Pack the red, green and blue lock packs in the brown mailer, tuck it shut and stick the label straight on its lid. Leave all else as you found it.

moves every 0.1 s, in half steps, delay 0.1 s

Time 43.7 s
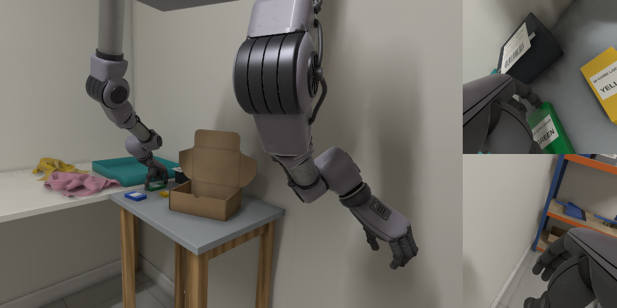C511 R588578392524594525574499432031t515524624i523570625m505570625r487570621l467571609e513494342 L420595542484598513439500421050t514499625i524411626m505456568r489460560l473462554e410497455

L511440478498508501500
L512424458496514505500m500500497r500499498l500499498
L515426436494522507500
L514440417492530506500
L515454404492536506500m500499499r500499499l500499499
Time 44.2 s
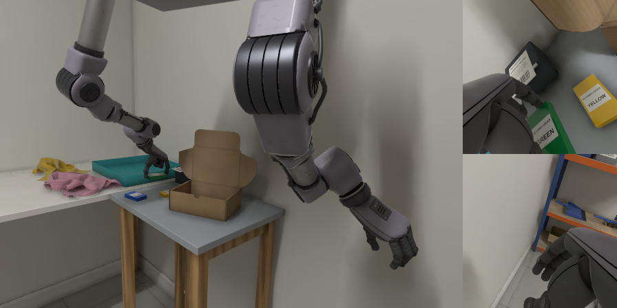C511 R588578392524594525574499432031t515524624i523570625m505570625r487570621l467571609e513494342 L423579531482598512429495429050t515498625i524411626m505456564r488458556l472461551e399496440

L517466399491542508500
L521472398490546507500
L527472402490550507500
L532474411491552510500
L539476424493554510500
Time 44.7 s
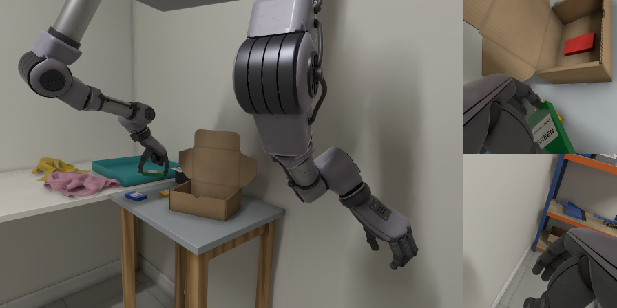C511 R588578392524594525574499432031t515524624i523570625m505570625r487570621l467571609e513494342 L428570505479597513408485463050t515498625i524411626m505455563r488457556l472460550e387490424

L553480438493556508500
L570484454494554505500
L590488470496548499500
L600492485496540493500
L606492495498532487500
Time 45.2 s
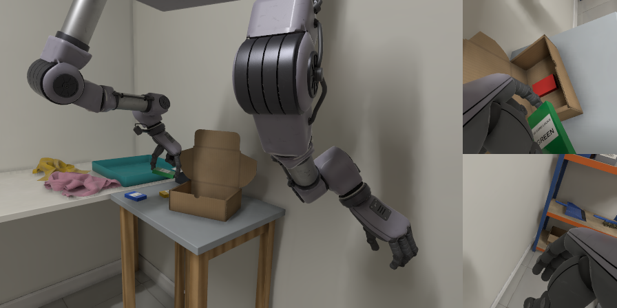C511 R588578392525594525574499432031t515524624i523570625m505570625r487570621l467571609e513494342 L445565492482596519402480508050t515498625i524411626m505455563r488457556l472460550e397495417

L604494499497526482500
L604498499497524480500
L606502502498522479500
L591512502499518481500
L565528500500514487500
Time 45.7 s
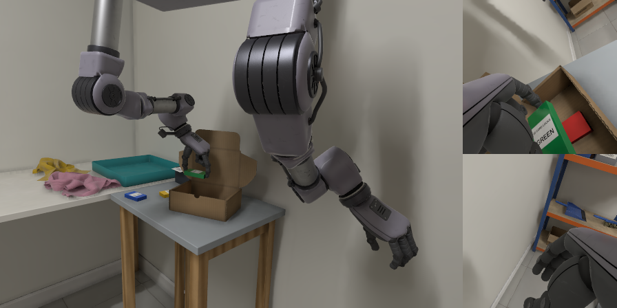C511 R588578392525594525574499432031t515524624i523570625m505570625r487570621l467571609e513494342 L474565492502598519405496531050t515498625i524411626m505455563r488457556l472460550e421501420

L536530498500508494500
L515514500
L502502501501500498500
hold
hold
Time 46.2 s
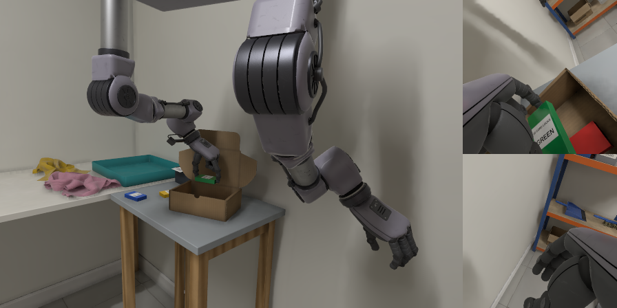C511 R588578392524594525574499432031t515524624i523570625m505570625r487570621l467571609e513494342 L481569492508598519407500536050t515498625i524411626m505455563r488457556l472460550e428502422

L500518500
L501540502
L501558502
L500568500
L498568499
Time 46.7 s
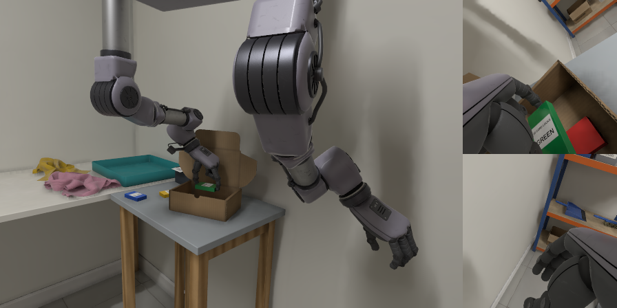C511 R588578392524594525574499432031t515524624i523570625m505570625r487570621l467571609e513494342 L481579492508598519407500536050t515498625i524411626m505455563r488457556l472460550e429502425

L500560500
L500542500
L500524500t502491501i499509500
L498510499t501497500i500503500
Lt500501500i500499500
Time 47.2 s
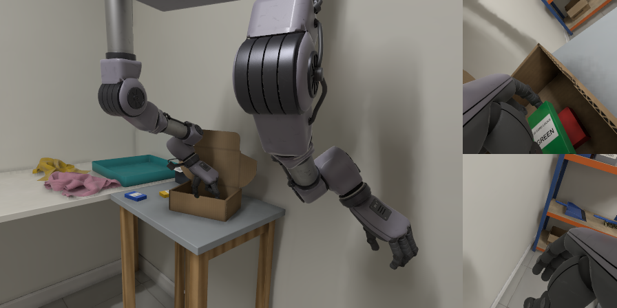C511 R588578392524594525574499432031t515524624i523570625m505570625r487570621l467571609e513494342 L481591492508598519407500536051t515499625i524411626m505455563r488457556l472460550e431503430

L500500500
Lt500501500i500499500
hold
Lt500503500i500497500
Lt500506500i501493500m500501503r500501503l500501503
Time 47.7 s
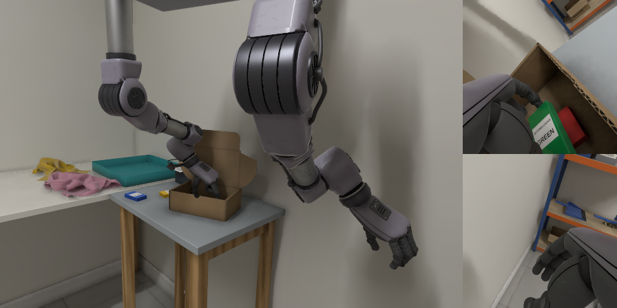C511 R588578392524594525574499432031t515524624i523570625m505570625r487570621l467571609e513494342 L481591492507598519407500536054t515501624i525408626m505455563r488457556l472460550e431503430

Lt500505500m500501507r500502506l500501504
Lt500502500i500497500m500502507r500502508l500501504
Lt500499500m500500506l500501505
Lm500500505r500501504l500501504
Ll500501504
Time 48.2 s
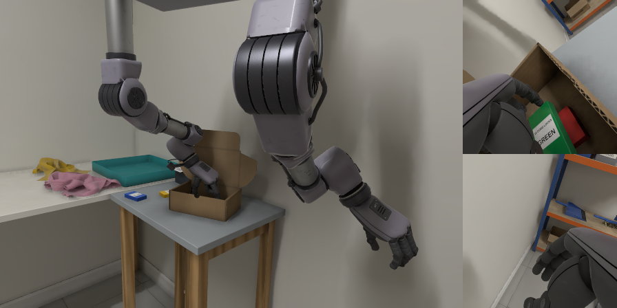C511 R588578392524594525574499432031t515524624i523570625m505570625r487570621l467571609e513494342 L481591492507598519407500536060t515505624i525403626m505457571r489460564l473461556e431503430

Lr500500502
hold
L500496500
L496470501500502500500
L487440500502504499500
L460420495505506497500
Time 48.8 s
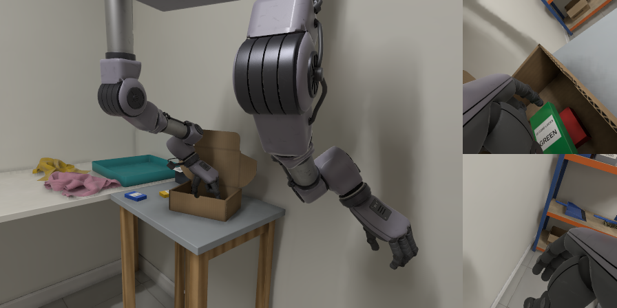C511 R588578392524594525574499432031t515524624i523570625m505570625r487570621l467571609e513494342 L480586493508598520407500536060t515505624i525403626m505457574r489460566l473462559e428503427

L431416486509512496500t500501500i500499500
L403432474512520493500
L389454467515528492500t500502500i500499500
L377476470512534493500t500501500i500499500
L376492481507534496500t500501500i500498500
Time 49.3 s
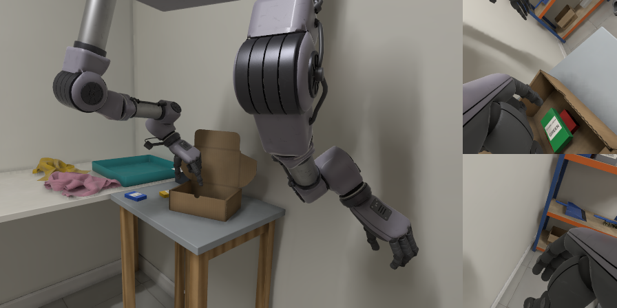C511 R588578392524594526574499432031t515524624i523570625m505570625r487570621l467571609e513494342 L459569487517595528414500552062t515506624i525402626m505457574r489460566l473462559e397495421

L376506503500526500500t500501500
L376516524497518503500
L378516539498508501500t500502500i500499500
L381514542499500498500
L384512547502492494500
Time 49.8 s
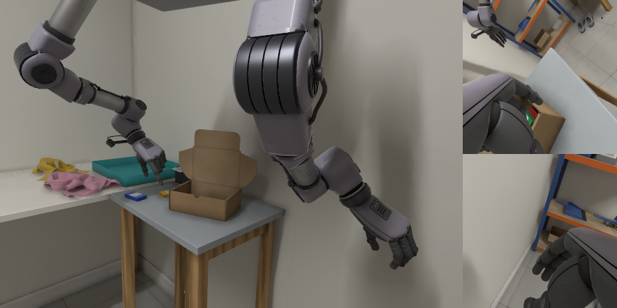C511 R588578392524594526574499432031t515524624i523570625m505570625r487570621l467571609e513494342 L430571491521594525425500566065t515508624i525399626m505457574r489460566l473462559e376483434

L391512553506486493500
L421524550507486496500
L458534538507490498500
L488528521
hold
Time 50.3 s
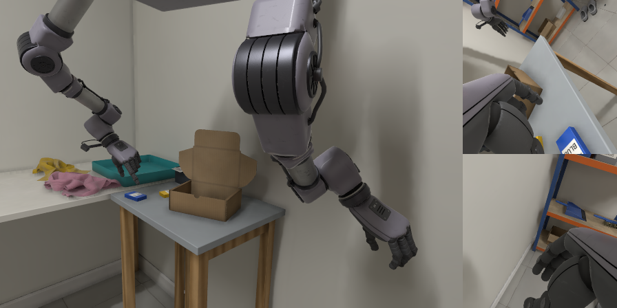C511 R588578392524594526574499432031t515524624i523570625m505570625r487570621l467571609e513494342 L407577503523592531419501558066t515509624i525399626m505457574r489460566l473462559e371477446

hold
hold
L500514506500498500500
L500532513500496500500
L507546519500496500500
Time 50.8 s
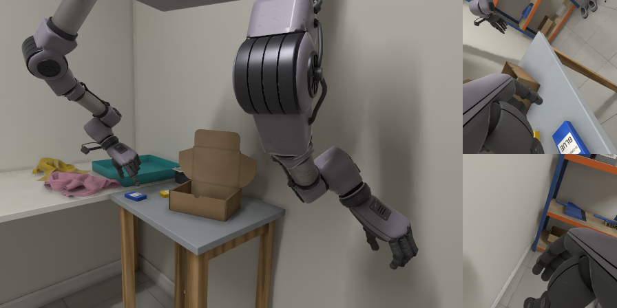C511 R588578392524594525574499432031t515524624i523570625m505570625r487570621l467571609e513494342 L406580505522592532418500557066t515509624i525399626m505457574r489460566l473462559e375481448

L508556521500496500500t500499500i500501500
L510556522t500495501i499505501
L510548517t500498500i500501500
L509534513t500499500i500501500
L506522508t500496501i500504501r500500499
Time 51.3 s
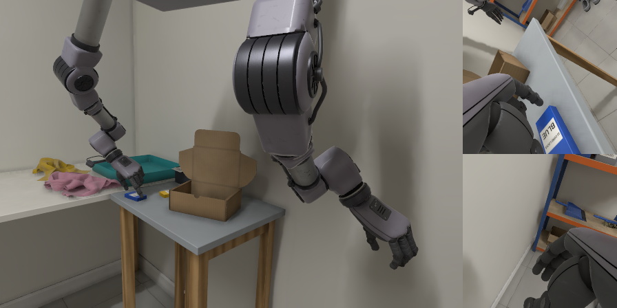C511 R588578392525594525574499432031t515524624i523570625m505570625r487570621l467571609e513494342 L408593510522592532417501555062t515505625i525402626m505457574r489460566l473462559e392489459

Lt500499500i500501500r500501500
L500504500t500497500i500501500
Lt500494501i500505501m500500499r500500499l500500499
Lt500492501i499507501m500500497r500500497l500500497
Lt500489501i499511501
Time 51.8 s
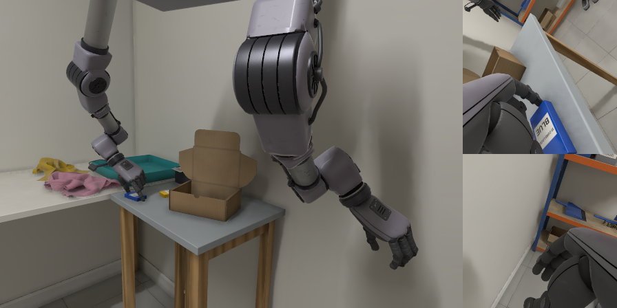C511 R588578392524594525574499432031t515524624i523570625m505570625r487570621l467571609e513494342 L409595511522592532417500555056t515501625i525404627m505457573r489460565l473462559e394489461

Lt500491501i499511501m500500497r500500497
Lt500493500m500500497r500500497l500500498
Lt501493500i500510500m500500497l500500498
Lm500500497r500500497l500500498
Lt501493500i499511500m500500497r500499497l500499498
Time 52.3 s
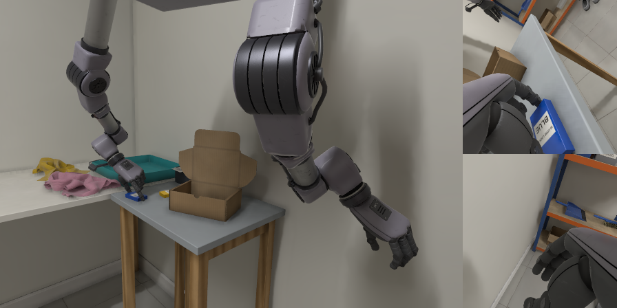C511 R588578392524594525574499432031t515524624i523570625m505570625r487570621l467571609e513494342 L409595511522592532417501555049t515496626i525408627m505457568r489460561l473462555e394489461

Lt501491500m500500497l500499498
Lt501490500i499511501m500500497r500499498l500499498
L496498501r500499498l500499498
L485478500503498503500i499512500m500499498
L478454496
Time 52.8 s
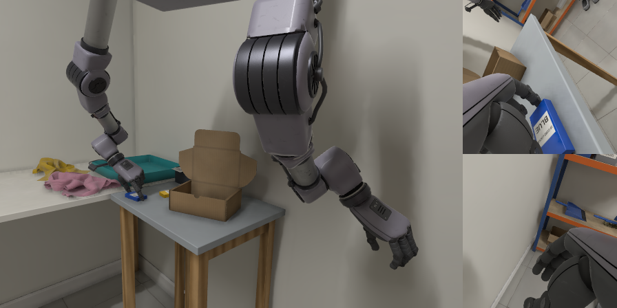C511 R588578392524594525574499432031t515524624i523570625m505570625r487570621l467571609e513494342 L409595511522592532417500555049t515496625i525408626m505457564r488459557l472461552e393489461

L495430482501500502500r500499499l500499499
L529416471498504499500
L563418462497506497500
L580432467497506495500
L595442474497504495500
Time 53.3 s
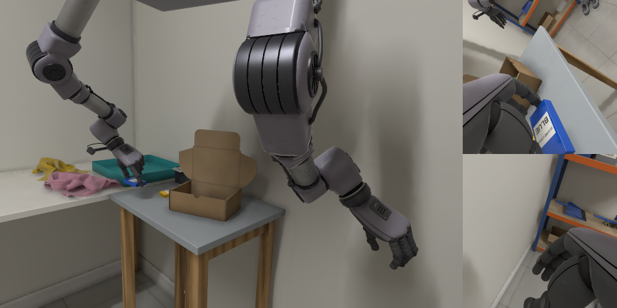C511 R588578392524594526574499432031t515524624i523570625m505570625r487570621l467571609e513494342 L414576504521593531418499557049t514497625i524409626m505456563r488458556l472460551e373480443

L600450477
L605456475502500501500
L608462471504498501500
L611474470504490501500
L610486474503484503500
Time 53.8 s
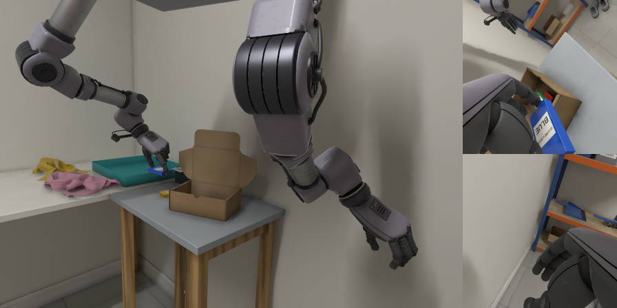C511 R588578392524594525574499432031t515524624i523570625m505570625r487570621l467571609e513494342 L439564498522592532418499558049t514497625i524409626m505456563r488458556l472460551e378485434

L614492481504480501500
L616496488502478499500
L613502491501480498500
L607512492499482498500
L584528491497486497500
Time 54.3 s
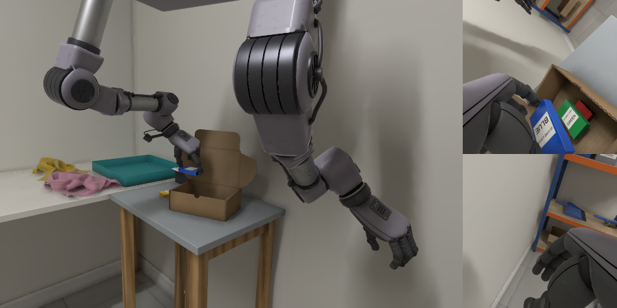C511 R588578392525594525574499432031t515524624i523570625m505570625r487570621l467571609e513494342 L468563493515592537410498543049t514497625i524409626m505456563r488458556l472460551e409499417

L552540494499492498500
L521528498500496500500
hold
hold
L498500501
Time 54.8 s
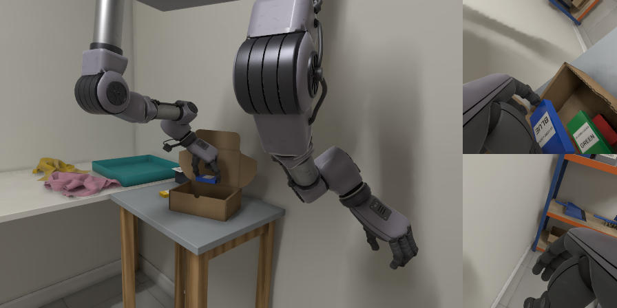C511 R588578392524594525574499432031t515524624i523570625m505570625r487570621l467571609e513494342 L481569492514592536407500536049t514497625i524409626m505456563r488458556l472460551e425501414

L498504499
L498516499t502488500m500499499r500499500
L498532499500502500500
L498548501
L499560502
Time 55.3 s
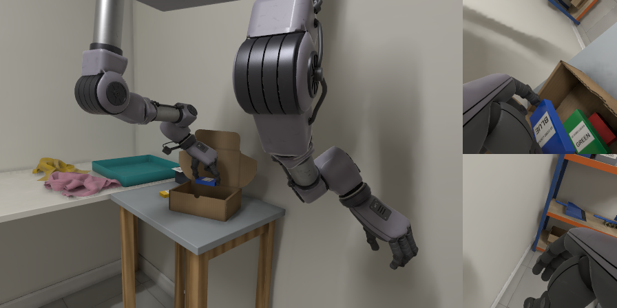C511 R588578392524594525574499432031t515524624i523570625m505570625r487570621l467571609e513494342 L480574492514592536407500536050t515496625i525409626m505455562r488457556l472460551e425501416

L498556499
L501548498
L501532498
L500520500t501492501i499508501
Lt500497500i500503500
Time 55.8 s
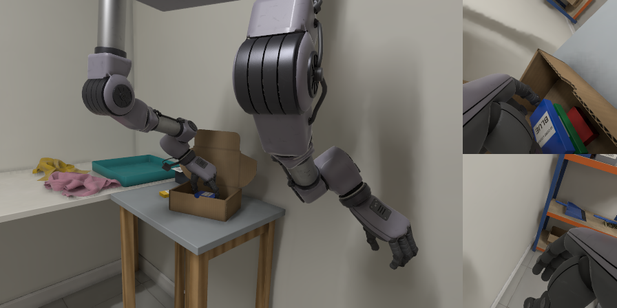C511 R588578392524594525574499432031t515524624i523570625m505570625r487570621l467571609e513494342 L480586492514592536407500536050t515496625i525409626m505455562r488457556l472460551e426502421

L500502500t500501500i500499500
hold
Lt500501500i500499500
hold
L500500500t500503500i500497500
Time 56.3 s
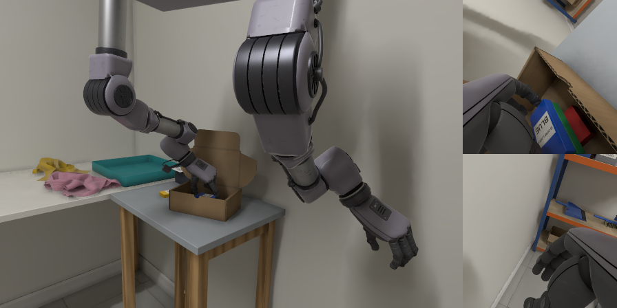C511 R588578392524594525574499432031t515524624i523570625m505570625r487570621l467571609e513494342 L480587492514592536407500536053t515498625i525407626m505455562r488457556l472460551e427502421

Lt500504500i500496500
Li500497500m500500501r500501501l500500501
Lt500503500m500501505r500502505l500501504
Lm500501506r500503506l501503505
Lm500500506r500502507l501502506
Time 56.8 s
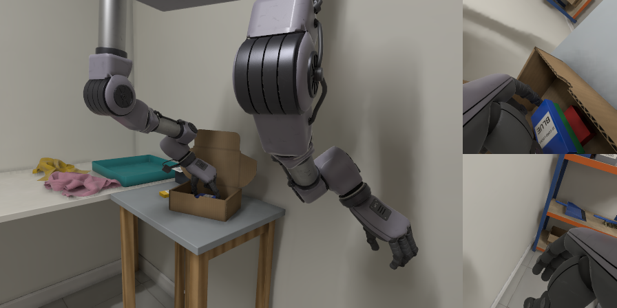C511 R588578392524594525574499432031t515524624i523570625m505570625r487570621l467571609e513494342 L480587492514592536407500536059t514503625i525403626m505455565r488458558l472460553e427502421

Lt501501500m500500506r500501505l500501505
Lm500501505r500500504l500500504
Lm500501504
L500496500
L500476500
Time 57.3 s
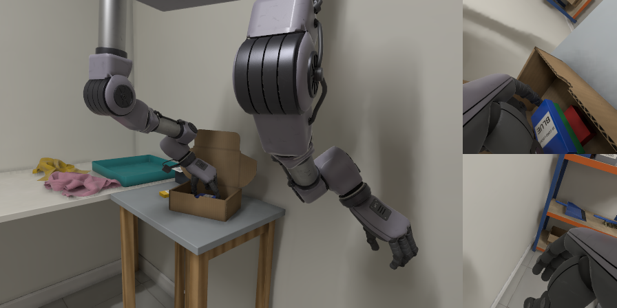C511 R588578392524594525574499432031t515524624i523570625m505570625r487570621l467571609e513494342 L480587492514592536407500536060t515504625i525403626m505456573r489460565l473462559e427502421

L501450496499498498500t500501500i500499500m500500501
L497426489497494497500
L489418474493488494500t500502500i500497500
L480440448488480492500t500505499i501495500
L472468423479476492500t500502500i500498500
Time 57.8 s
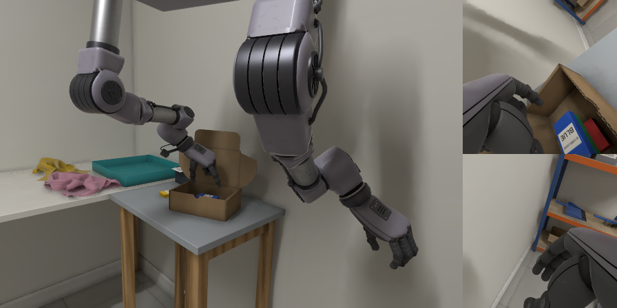C511 R588578392524594526574499432031t515524624i523570625m505570625r487570621l467571609e513494342 L479571488515593534405504530063t515506625i525401626m505456574r489460566l473462560e423500413

L471494412471482494500t500504499i500497499
L473508415468488495500t500504499i500497499
L478512433473488492500
L487508459480484490500
L493504481488488492500
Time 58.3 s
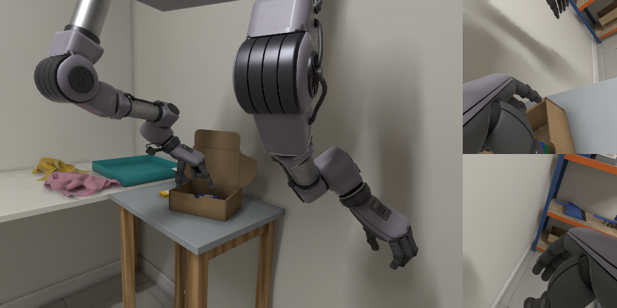C511 R588578391524594525574499432031t515524624i523570625m505570625r487570621l467571609e513494342 L472570467518598513402516511072t515512623i526395625m505456574r489460566l473462560e413494398

hold
hold
hold
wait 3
B500502501
B502510504
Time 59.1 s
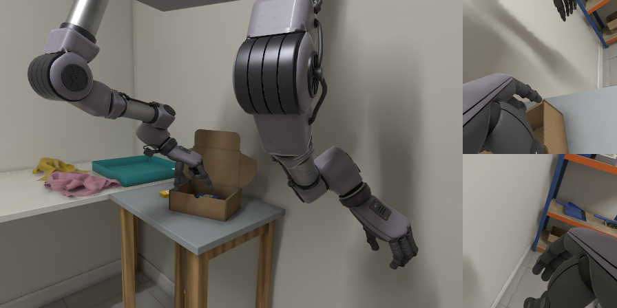C511 R588578392524594525574499432031t515524624i523570625m505570625r487570621l467571609e513494342 L472571466519598511402518509072t515512623i526395625m505456574r489460566l473462560e412494398

B504524510
B506538516
B507551521
B508557523
B509560524
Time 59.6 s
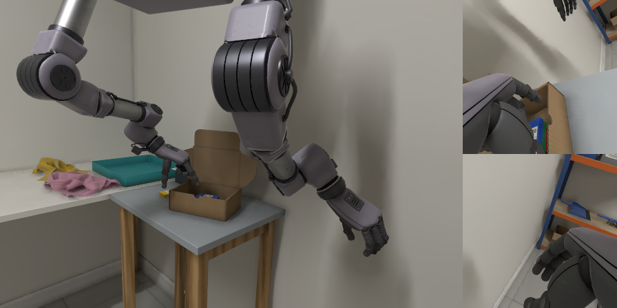C511 R577578405523594527577499436031t515524624i523570625m505570625r487570621l467571609e504494352 L457571475518598512402518505072t515512623i526395625m505456574r489460566l473462560e400494405

B509558524
B508550521
B506541517
B504527511
B502512505
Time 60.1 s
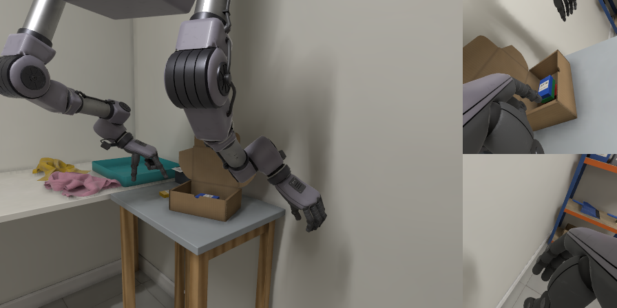C511 R550578432521594528582499442031t515524624i523570625m505570625r487570621l467571609e482494374 L426570491517598513402518496072t515512623i526395625m505456574r489460566l473462560e374494416

hold
hold
hold
hold
hold
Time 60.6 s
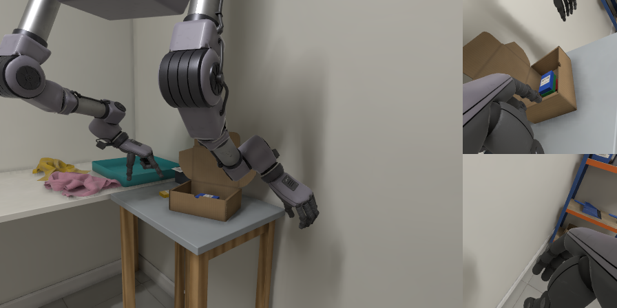C511 R550578433521594528582499443031t515524624i523570625m505570625r487570621l467571609e482494374 L425571491517598513402518496072t515512623i526395625m505456574r489460566l473462560e374494417

hold
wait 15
R491506502495488509500t500498500i500502500m500502500r500502500l500502500 L504502499494492498500
R482510505490476520500 L508504500487486494500
R472514509486464527500t500495500i500504500m500505500r500505500l499504500 L511506499481480492500
R465516513487456532500t500498500i500501500m500501500r500502500l500501500 L510506501479478492500
